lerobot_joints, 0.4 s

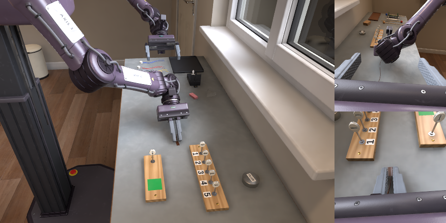R joints 30 12 -71 59 7 -103 -48, 461 -198 15, 7 -79 -61, -100 -9 0, 9. L joints 57 59 -95 95 -13 44 -137, 442 82 207, 1 -96 -27, -100 -1 1, 110. Torso joints 846. Camera 353 -861 577, 9 83 -56, 99 -11 0
{"right_j1.pos": 30.3, "right_j2.pos": 11.8, "right_j3.pos": -71.4, "right_j4.pos": 59.0, "right_j5.pos": 7.0, "right_j6.pos": -103.4, "right_j7.pos": -47.9, "right_grip.pos": 9, "left_j1.pos": 57.1, "left_j2.pos": 59.0, "left_j3.pos": -95.5, "left_j4.pos": 94.8, "left_j5.pos": -13.1, "left_j6.pos": 43.5, "left_j7.pos": -136.8, "left_grip.pos": 100, "t1.pos": 846.5}

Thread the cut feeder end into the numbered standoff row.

{"right_j1.pos": 31.4, "right_j2.pos": 15.3, "right_j3.pos": -68.8, "right_j4.pos": 66.0, "right_j5.pos": 5.8, "right_j6.pos": -108.2, "right_j7.pos": -49.7, "right_grip.pos": 0, "left_j1.pos": 57.1, "left_j2.pos": 59.0, "left_j3.pos": -95.5, "left_j4.pos": 94.8, "left_j5.pos": -13.1, "left_j6.pos": 43.5, "left_j7.pos": -136.8, "left_grip.pos": 100, "t1.pos": 846.4}
